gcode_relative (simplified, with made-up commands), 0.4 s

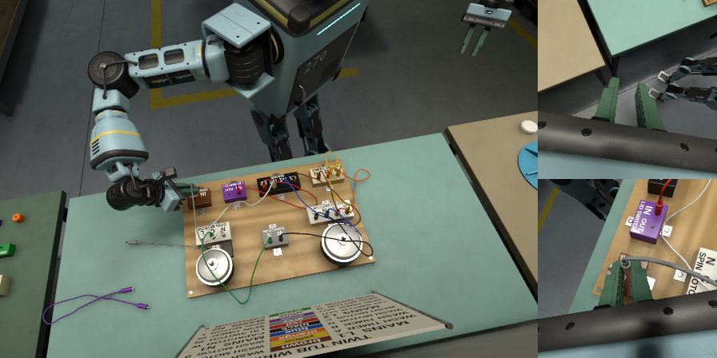R 64 -544 103, 5 66 -75, 100 -7 1, 11. L 378 343 230, 21 -53 -82, -93 -36 -1, 23. Base. Camera 546 -642 916, -37 30 -88, 70 71 -5

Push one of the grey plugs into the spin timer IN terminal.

T1 G91 G1 X7.1 Y2.8 Z-32.2 A0.0 B0.0 C0.0 S0.0
